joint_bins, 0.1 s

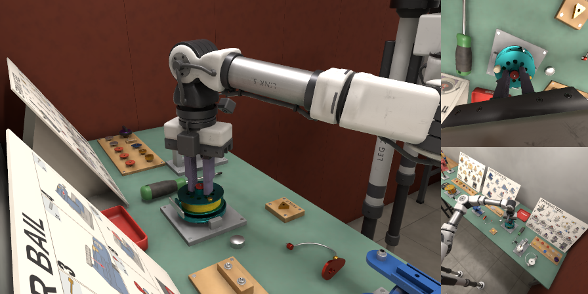R joints -14 100 82 94 79 97 80, 680 -297 70, 0 0 -100, -32 95 0, 21. Torso joints 495. Base. Camera 1056 113 377, -67 -64 -38, -68 73 -2

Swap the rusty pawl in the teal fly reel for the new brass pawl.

129 131 125 125 125 132 129 28 128 128 128 128
